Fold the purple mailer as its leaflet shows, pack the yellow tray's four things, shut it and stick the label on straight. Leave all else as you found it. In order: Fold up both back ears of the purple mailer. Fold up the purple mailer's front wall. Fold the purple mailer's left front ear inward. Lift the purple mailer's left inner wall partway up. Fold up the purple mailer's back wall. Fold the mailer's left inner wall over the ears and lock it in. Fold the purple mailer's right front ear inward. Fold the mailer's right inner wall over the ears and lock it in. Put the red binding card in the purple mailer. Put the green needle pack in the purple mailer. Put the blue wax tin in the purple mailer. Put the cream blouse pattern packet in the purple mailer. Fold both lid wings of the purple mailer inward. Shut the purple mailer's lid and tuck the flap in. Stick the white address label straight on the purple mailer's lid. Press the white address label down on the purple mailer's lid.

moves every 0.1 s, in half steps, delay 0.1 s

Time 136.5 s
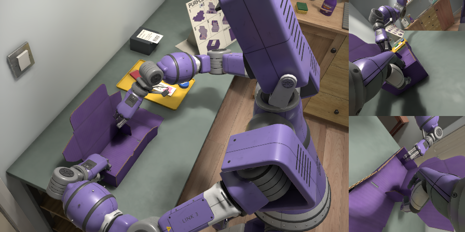C548 R467731441469594515455500411015t517526606i517568608m506544574r490540566e555691490 L455740388507597522454523414003t516458621i523440626m505439625r490458553e497693319

hold
R498508501i500499499
R500532500t500501500i500499500
R501556502t500503500i500497500
R499550503t500502499i500498499
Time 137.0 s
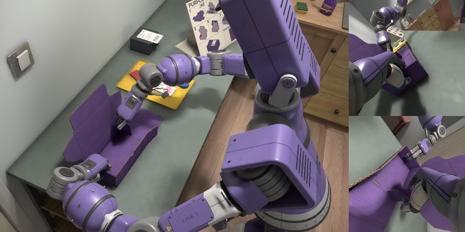C548 R467735441469594516455500411014t517526606i517567608m506544574r490540566e556692490 L455740388507597522454523414003t516458621i523440626m505440625r490458553e497693319

R498530501t500506498i501494497m500500497r500500498
R498514501t500499500i500499500m501500500r500499500
R498512501499498498500t501503499i501496499m500500499r500500499
Rt501506498i501493498m500500497r500500497
Rt501509497i502491496m500500497r500500497
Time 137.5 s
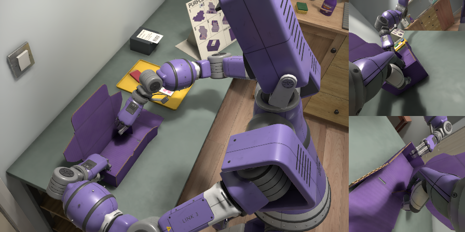C548 R467741442469594515456500410006t518531605i518561606m506544572r490540564e557694488 L455740388507597522454523414003t516458621i523440626m505439625r490458553e497693319

R498500501t501512495i502490495m500500497r500500497
Rt501513494i501491496m500500497r500500497
Rt501515493i501491497m500500497
Rt502516492i501493499m500500497r500501497
Rt501517491i501493498m500500497r500501497
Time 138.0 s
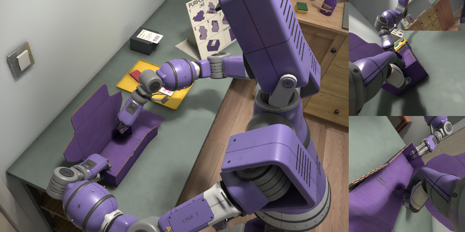C548 R467740441469594515456500410000t518536605i520551602m506546569r490540560e557694488 L455740388507597522454523414003t516458621i523440626m505439625r490458553e497693319

R499506503t502517491i502491497m500500497
R504518499t502517490i502489496m500500497r500501498
R509530497i502489495m500500497
R508532497r500501499
R504528500
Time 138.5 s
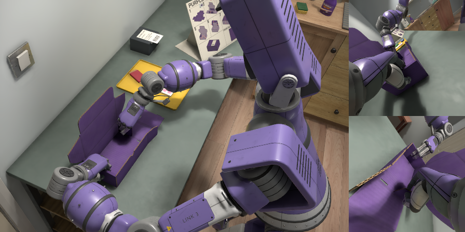C548 R469742441468594515456499410000t517538605i519552605m506546564r490542557e558695488 L455740388507597522454523414003t516458621i523440626m505439625r490458553e497693319

Rt503516491i503487492m500499498r500501499
Ri502488493
R502526499
hold
hold
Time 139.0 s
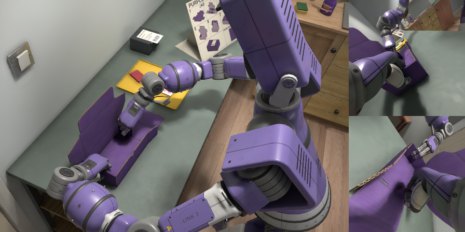C548 R469742441468594515456499410000t516538604i520553605m506545562r490543556e558695488 L455740388507597522454523414003t516458621i523440626m505439625r490458553e497693319

L506518504488498496500
L503502509484496497500e491490499
L502500510
L501500508
hold
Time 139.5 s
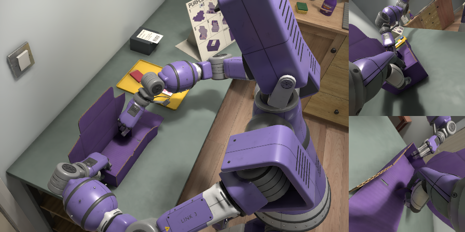C548 R469742440468594515456499410000t516538604i520553605m506546562r490543556e558696488 L455740388507598517456518412003t516459621i523440625m505440625r490457555e496692318

hold
R514524493501484497500 L539502490497484499500
R524524485501470497500 L575502477497470499500
R522522485499476498500 L563502479499476498500
R511518494499490498500 L524500491
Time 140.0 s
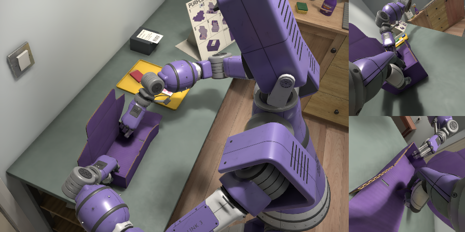C548 R471743439466593511467500405000t516538605i520552605m506546561r490543556e558695489 L465740385505599516468517407003t516459621i523440626m505440625r490457556e502694308

hold
hold
L499510503502500499500
L500518504504498499500
L500524506505498496500
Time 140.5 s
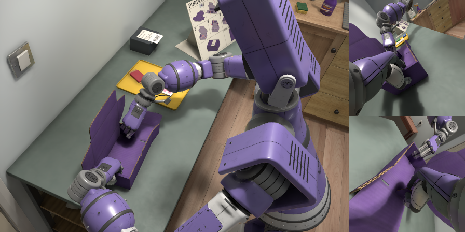C548 R472743438466593511469500405000t516538605i520552605m506546561r490543556e559695489 L466740385504598518470518406003t516459622i523441625m505440625r490457556e505694304

R502518499 L503530508
R502514499
R501510497t502513493i501491495 L502530506499500496500
Rt501504498i500497498m500500501
Rt500499500i500501500m500501500
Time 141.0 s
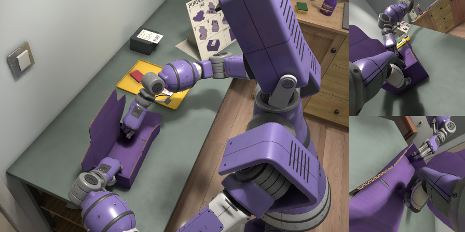C548 R472743438466594511469500405000t516538605i520552606m506545561r490543556e558695489 L465740386504598521470521407003t516460622i523441625m505441624r490457556e506695304

Rt500498500
Rt500498500i500502500
Rt500497500i500503500m500499500
Rt501494501i500508500m500500502r500499502
Rt501493502i499509502m500498507r500499505
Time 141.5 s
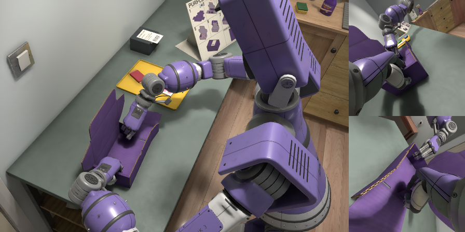C548 R472744438467594510469500405004t516533606i520557606m506546561r490543556e558695489 L465740386504598521470522407003t516459621i523441625m505441624r490457556e506695305

Rt501496501i498508502m500497509r500499505
Rm500498509r500499505
Rm500500506r500499505
Rm500500506r500499505
R498496501499502498500t500498500i499503500m500500503r500499503
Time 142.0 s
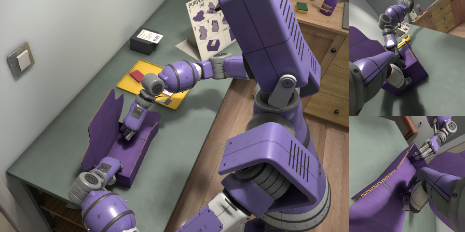C548 R472744438467594510469500405010t517529607i518565608m506544573r490541564e558695489 L465740386504598521470522407003t516459621i523441625m505441624r490457556e506695305

R508464497499506496500t500492501i499508500m500500501r500500502
R515434494497512497500t498489501i498513500r500500501
R519442495494524496500t499491501
R523468492491532493500t498494500
R521488492490536491500t500497499e517500506
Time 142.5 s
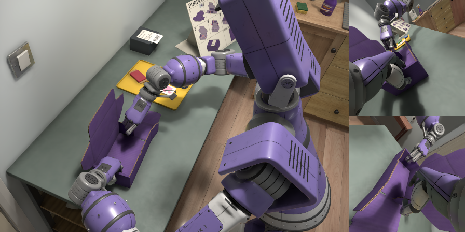C548 R477732436472595511454497411029t516517608i516578608m506544574r490540566e561693492 L465740386504598521470522407003t516459621i523441625m505441624r490457556e506695305

R519494493490536491500
R519498495491536493500
R519500495491536493500
R520498497490536491500
R520498497491536493500
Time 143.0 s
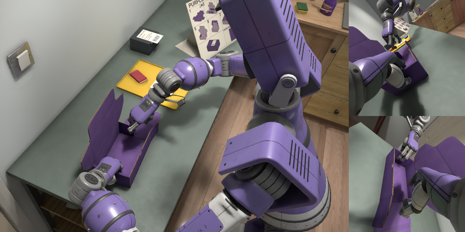C548 R483731435483598511427495432030t516516607i516578608m506544574r490540566e566695492 L465740386504598521470522407003t516459621i523441625m505441624r490457556e506695305

R522498496491536493500
R522498496490538491500
R522498496490536491500
R523500498491536493500
R523502500491536493500
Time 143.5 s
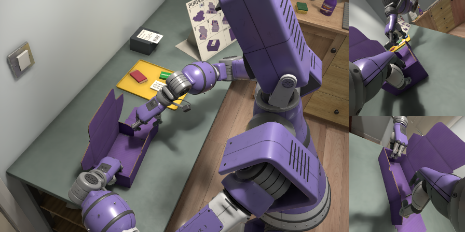C548 R490730434492599507410495457030t516516607i516578608m506544574r490540566e569699490 L465740386504598521470522407003t516459621i523441625m505441624r490457556e506695305

R525504497491536493500
R524514495493534492500
R523524494493532492500
R513520495496520495500
hold
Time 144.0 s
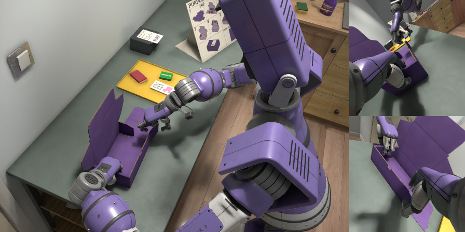C548 R497733432499600500401499488030t516516607i516578608m506544574r490540566e574705486 L465740386504598521470522407003t516459621i523441625m505441624r490457556e506695305

R497502499499500498500
hold
R496502501
R494506502
R492526507
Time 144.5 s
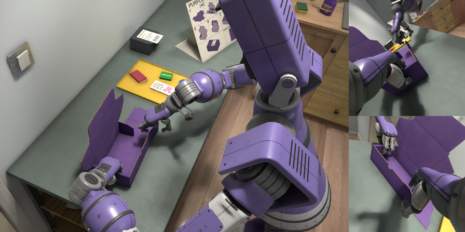C548 R497733432500600500401500488030t516516607i516578608m506544574r490540566e574705486 L465740386504598521470522407003t516459621i523441625m505441624r490457556e506695305

R490546512500494500500
R484538527500482500500
R478520540500470500500
R468510540499464498500
R458504530500462500500
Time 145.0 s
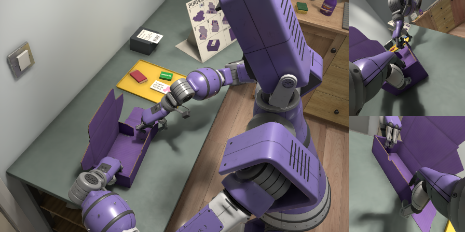C548 R492741439500600500405500469030t516516607i516578608m506544574r490540566e575700491 L465740386504598521470522407003t516459621i523441625m505441624r490457556e506695305

R450500514500462500500
R446500498500462500500
R447500483498464501500
R453500470498464501500
R463500456500462500500
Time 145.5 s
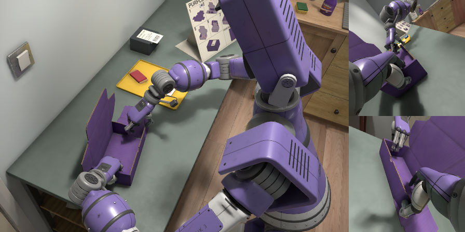C548 R480740438500600500421500439031t516516607i516578608m506544574r490540566e563697489 L465740387504598522471522407003t518457621i523438626m505441624r490457555e506695305

R472500448500462500500t500501500
R486500445500462500500
R499500445500464500500
R509502448500466500500
R515502458500470500500
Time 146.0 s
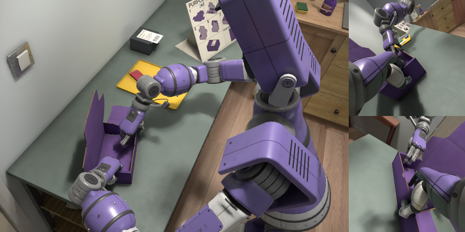C548 R478740424499600500446500416030t517516607i516578608m506544574r490540566e552697483 L465741387504597522471522407002t518457621i523438626m505441624r490457555e506695305

R522502466500472500500
R524502472500474500500
R517502483499484498500
R506502493499494498500
hold
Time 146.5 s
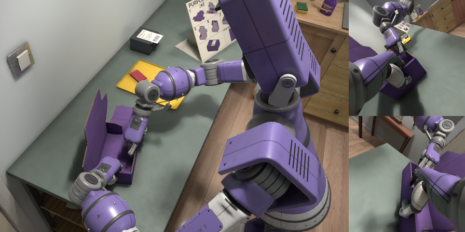C548 R482740418500600500462500408030t516516607i516578608m506544574r490540566e550697481 L465741387504598522471522407002t518457621i523438626m505441624r490457555e506695305

hold
Ri500499500
hold
hold
hold
hold
Rm499500501
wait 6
Rm501500500
R496502506m501500499
R480498527500504500500i500500499
R467492550500508500500
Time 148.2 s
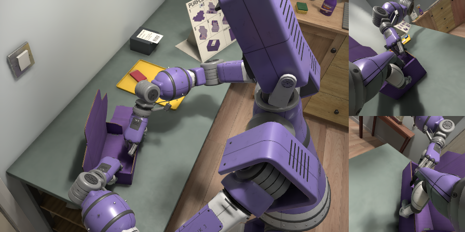C548 R482740419500600500461500408030t516516607i516578608m506544574r490540566e550697481 L465741386504598522471522407002t518457621i523438626m505441624r490457555e506695305

R475478571500514500500e509474531
R493464579500518500500t500504499i500498500
R507454578498512501500t500506499i501496501
R512456574494504502500
R512476579491496505500i500496501
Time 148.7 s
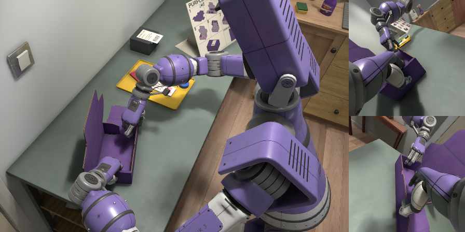C548 R479732438499600499452498413024t517521606i517575607m506544574r490540566e557690491 L465741387504598522471522407002t519457621i523437626m505441624r490457555e506695305

R510500586488492507500i500496500
R510518590487490505500t500501500
R511530588489490504500t499498500
R512546579491494503500t500504499i501493498m500500498r500500498
R512560568492498503500t500501500i500499500m500500501r500499500
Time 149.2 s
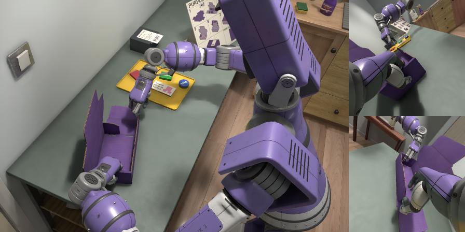C548 R482733458495599489458487410020t517522606i517571608m506544574r490540566e564689496 L465741387504597522471522407002t519457621i523437626m505441624r490457555e506695305

R515570565496498501500t501505499i501495498m500500499r500500498
R516568556498500501500t500499501i499503501m500500501r500500501
R508544533
R502516510500500500500
hold
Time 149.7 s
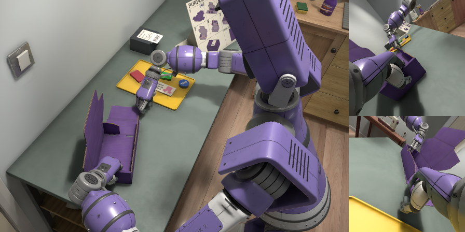C548 R486748473493598484459482411017t517524606i517569607m506544574r490540566e567693494 L465741387504598522471522407002t519457621i523437626m505441624r490457555e506695305

hold
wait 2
R497500499
R499498498
hold
hold
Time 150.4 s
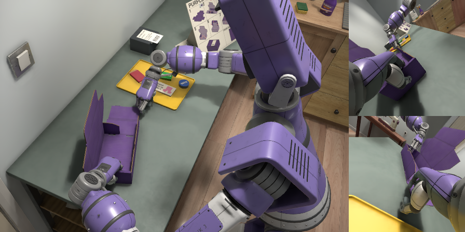C548 R486748473493598484459483411018t517524607i517570608m506544574r490540566e567693494 L465741387504598522471522407002t519457621i523437626m505441624r490457555e506695305

hold
R503478497504510499500t499495500i499506500
R508458493508520497500t499492501i499508500
R511462490510528498500t499493500e547474530
R509482488511534496500
R507494489511536496500t500499500
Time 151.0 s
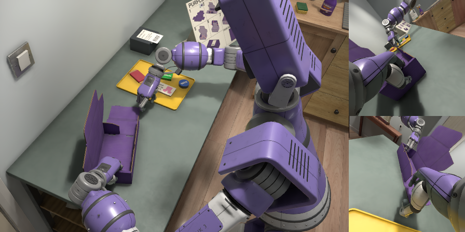C548 R488741472492599490447487416029t516517607i516577608m506544574r490540566e574690498 L465741387504598522471522407002t519457621i523437626m505441624r490457555e506695305

R507496489511536496500
R507498489511536496500
R505496492512536498500
R505498490511536496500
R505500490513536495500
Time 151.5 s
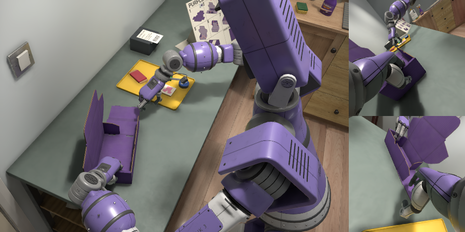C548 R491740470495600505420499439030t516516607i516578608m506544574r490540566e582686502 L465741387504598522471522407002t519457621i523437626m505441624r490457555e506695305

R503500490513536495500
R502500489513538495500
R500500487511538496500
R500502487512536498500
R499502485514536497500
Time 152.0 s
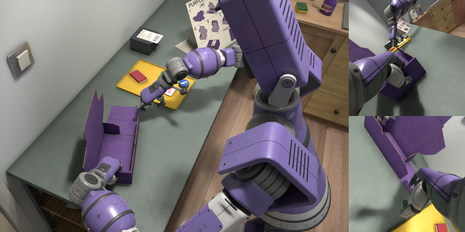C548 R492740467502599517405507470030t516516607i516578608m506544574r490540566e580690499 L465741387504598522471522407002t519457621i523437626m505441624r490457555e506695305

R499502485513536495500
R497502486513536495500
R496502484513536495500
R496502482513536495500
R495504481513534495500
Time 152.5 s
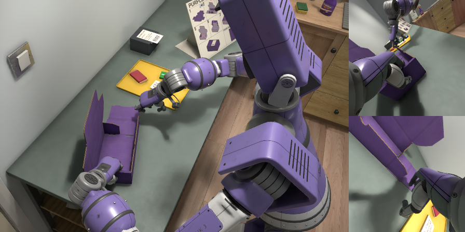C548 R492740464512596525401512501030t516516607i516578608m506544574r490540566e573697493 L465741387504598522471522407002t519457621i523437626m505441624r490457555e506695305

R490510472511532496500
R485514465509528497500
R488510474506516498500
hold
hold
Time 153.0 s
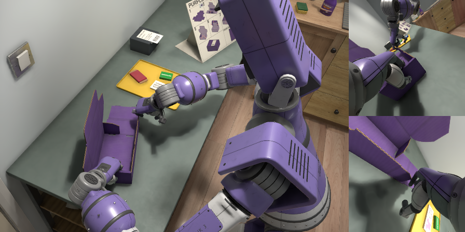C548 R491741457522593529405514528030t516516607i516578608m506544574r490540566e562704483 L465741387504597522471522407002t519457621i523437626m505441624r490457555e506695305

hold
R497502491
R497502480
R495502476
R495500476
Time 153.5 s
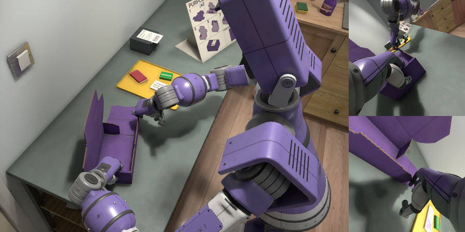C548 R491742455522593529405513528030t516516607i516579608m506544574r490540566e561705481 L465741386504598522471522407002t519457621i523438626m505442624r490457555e506695305

R494500472
R494502472e485500488
Ri500498499
Ri500497499
R499502496
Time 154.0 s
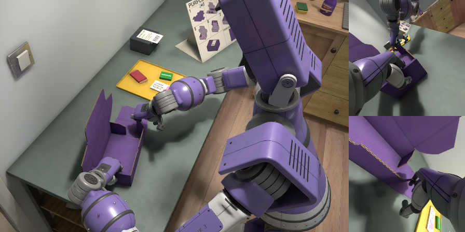C548 R490742450522593529405513528031t516516607i516579608m506544574r490540566e558705479 L465741386504598521470521407003t518458621i523439626m505441624r490456556e506695305

hold
Ri500497499
hold
hold
R498498488
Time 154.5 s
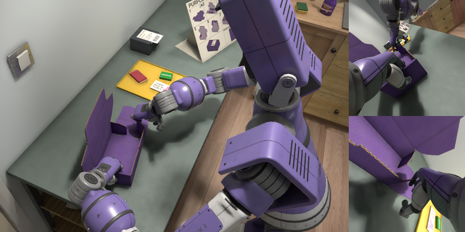C548 R490742450522593529405513528030t516516607i516578607m506544574r490540566e558705478 L465741386504598521470521407003t518458621i523439626m505441624r490456556e506695305

R497496480i500498500
R495496474
R497498474
R497496475
R497494480
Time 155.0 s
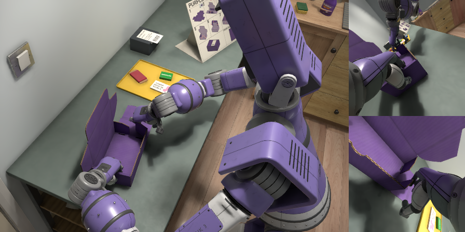C548 R489740445522593529405513528030t516516607i516578607m506544574r490540566e555706475 L465741386504598521470521407003t517458621i523440625m505441624r490456556e506695305

R497492480
R497492480
R497494475
R497496474
R495498474
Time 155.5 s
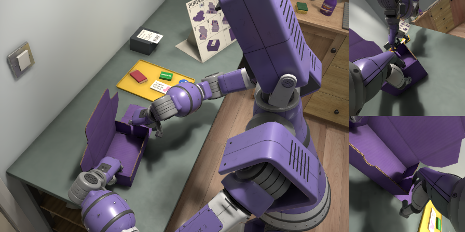C548 R489738439522593529405514528029t516516607i516577607m506544574r490540566e552707471 L465741386504598521470521407003t517459621i523440625m505441624r490456556e506695305

R494500472i500499500
R496502482
Ri501500500
R497502499i500501500
hold
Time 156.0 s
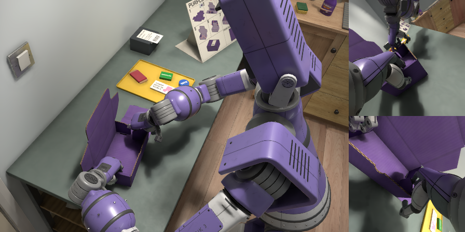C548 R488738435522593529405514528029t516516607i516576608m506544574r490540566e550707469 L465741386504598521470521407003t517458621i523440625m505441624r490456557e506695305

hold
R495500498501496502500t500502499i500497500
R492500496501492504500t501504499i501495500
R492500496501490504500
R492500496501492504500i500499500
R495502493502494506500t500504499i500497499m500500498r500500498
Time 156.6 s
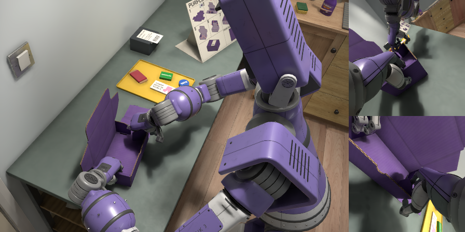C548 R487738435518593531403511522024t516519606i517573608m506544574r490540566e551707469 L465741386504598521470521407003t517458621i523440625m505441624r490456556e506695305

R497502491502498506500t500507499i500495498m500500497r500500497
R497504486500500506500i501494498m500500497r500500497
R495502487500500506500t501503500i501496499m500500497r500500497
R498502488502500506500m500500497r500500497
R498502490503500508500m500500497r500500497
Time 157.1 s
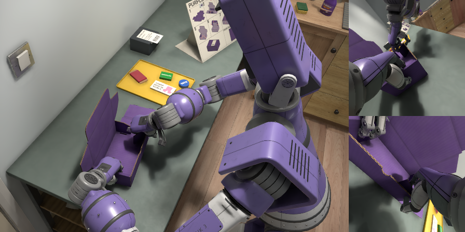C548 R487738432512594532402505521016t517525606i517568606m506544570r490540562e551708468 L465741386504598521470521407003t517458621i523440625m505441624r490456556e506695305

R500504489501500508500t500503499i500498500m500500497r500500497
R500504489500500506500t500502500m500500497r500501497
R501504491
R502502493t500501500i500498500r500501500
R502502495t500502500
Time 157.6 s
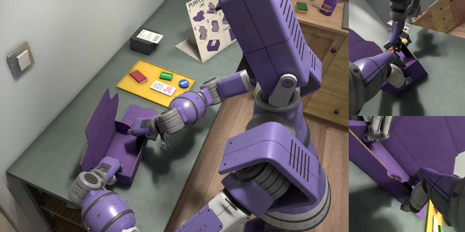C548 R487739429507594533402500521013t517527606i517567607m506544566r490541558e552709467 L465741386505598521470521407003t517458621i523440625m505441624r490456556e506695305

R502502495i500498500
Rt500502499i500497499m500501499r500501499
Rt501502499m500501498r500501498
Rt501503499i501497499
L498502501500500500500
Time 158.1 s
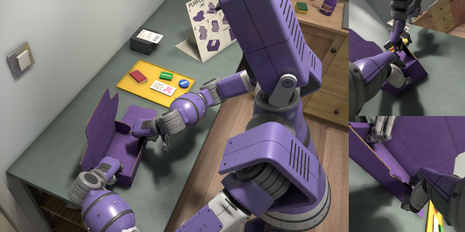C548 R488739428507594533402500521010t517530605i518565607m506545565r490542558e552710467 L465741386504598521470521407003t517458621i523440625m505441624r490456556e506695305

Rt500504500i501495499m500500499r500501499
hold
Rt500504499i500496499
Rt500504499i500497499
Rt500502500i500499501
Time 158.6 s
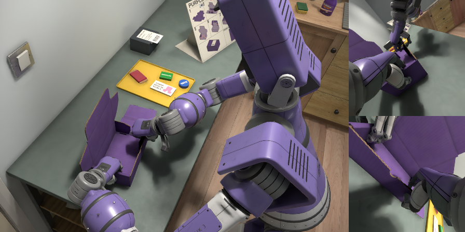C548 R488739429507594533402500521004t518534605i518560606m506545563r490544556e552710467 L465740386504598521470521407003t517458621i523440626m505441624r490457556e506695305

Rt500500501m500500501r500499501
Rm500500502r500499502
Rt501501500i500498500m500500503r500499502
Rt501502499r500499502 L502510499499500498500t501483493i499513495m501510495
L504522499499498496500t501487495i499511496m501508496
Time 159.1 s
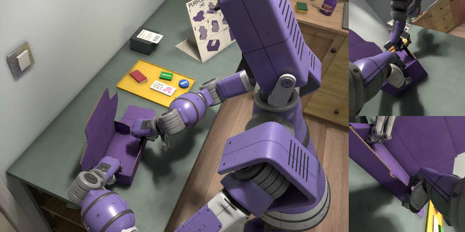C548 R488739429507594533402500521003t518534606i518560607m506545565r490542558e552710467 L465740386504598521470521407003t517458621i523440626m505441624r490457556e506695305

Rt500503499i500498499m500499501 L506530498496498495500t500490497i499510497m500507497
R500502500 L506532498t500491497i499508497m500505497
Lt500492498i499507497m500505498
Lt500493498m500504499
Lt499493498i499506498
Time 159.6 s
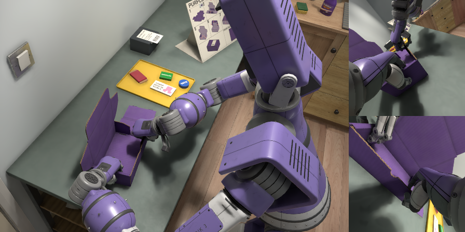C548 R488739428507594533402500521000t518536605i518559607m506544567r490542559e552710467 L465741387504598521471522407005t517461622i524441625m506441624r490457555e506695305

Lt499493498m500503499
Lt499494498i499505499
hold
hold
hold
Lt499494498
Lm500502499
hold
R498500501
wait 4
Ri500499500
R495500504t500501500i500499500
Rt500499500i500501500
R496500506t500498501i500502500
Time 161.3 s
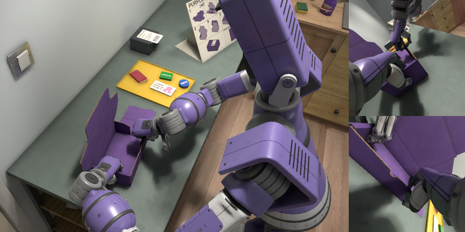C548 R488739429507594533402500521000t518536606i518559607m506544567r490542559e552709467 L465741387504598522471522407005t517461623i524441625m506441624r490457555e506695305

R495500508t500500499i500500499
R493500511499500498500t500499500i500500499
R492500514500500496500t499495501i499506500m500500501r500500501
R493500515500500494500t499491501i499510500m500500504r500499504
R495498521498500494500t499494501i499506501
